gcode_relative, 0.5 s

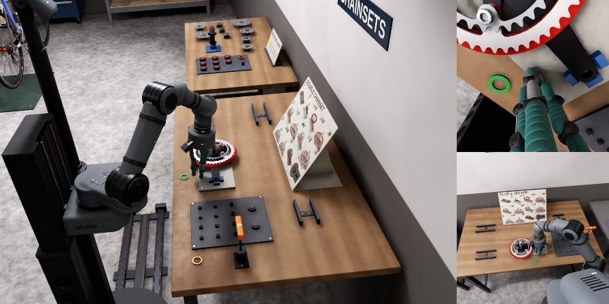R 391 207 36, -15 0 -99, 99 1 -15, 22. Base. Camera 455 -1169 1070, 3 82 -57, 100 -8 -5

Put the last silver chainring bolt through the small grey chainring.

G91 G1 X7.6 Y-1.8 Z-1.9 A-0.2 B-7.7 C0.0 S22.1
